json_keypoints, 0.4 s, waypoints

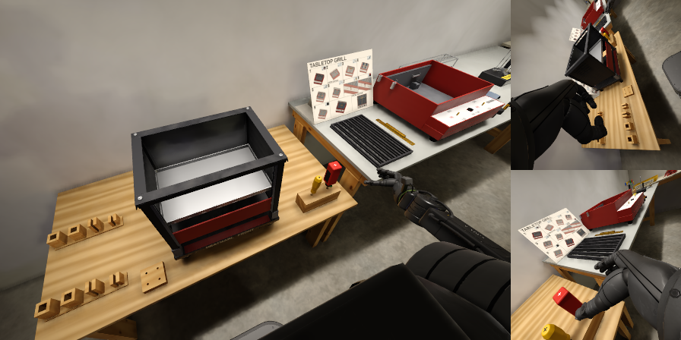R 390 -595 288, 84 28 -47, 28 -96 -8, 76, tips 12 -6 104, 18 81 107, 3 84 106, -10 86 102, -23 84 88. L 312 511 491, 17 5 -98, -46 89 -3, 8, tips 14 -25 90, 14 -55 92, 5 -37 62, -8 -33 55, -18 -33 50. Base. Head -23 49. Camera 122 -31 857, 61 -26 -75, -40 -92 0
{"right": {"points": [289.0, -628.5, 343.5, 376.5, -548.9, 291.3, 403.1, -641.2, 284.0], "thumb": [12.2, -6.1, 104.2], "index": [17.6, 81.4, 106.5], "middle": [3.4, 84.1, 105.8], "ring": [-10.3, 85.5, 102.2], "little": [-23.2, 84.3, 87.8]}, "left": {"points": [292.3, 505.0, 609.5, 305.9, 523.9, 490.9, 318.9, 498.8, 491.8], "thumb": [14.1, -24.7, 90.4], "index": [14.5, -54.7, 92.0], "middle": [5.4, -36.6, 62.0], "ring": [-8.3, -33.3, 55.4], "little": [-18.1, -32.5, 50.1]}, "base": [0.0, 0.0, 0.000], "head": [-0.408, 0.851]}

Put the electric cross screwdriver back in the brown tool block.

{"right": {"points": [287.4, -630.0, 343.9, 375.1, -550.3, 292.1, 401.8, -643.0, 284.9], "thumb": [12.3, -6.1, 104.2], "index": [18.1, 84.4, 104.9], "middle": [3.3, 84.3, 105.8], "little": [-23.2, 83.6, 88.3]}, "left": {"points": [292.8, 504.7, 609.6, 306.1, 523.8, 491.0, 319.3, 498.5, 491.8], "thumb": [14.6, -24.3, 90.4], "index": [14.4, -54.5, 91.9], "middle": [5.4, -36.6, 62.2], "ring": [-8.4, -33.3, 55.6], "little": [-18.0, -32.5, 50.2]}, "base": [-0.1, 0.1, 0.000]}
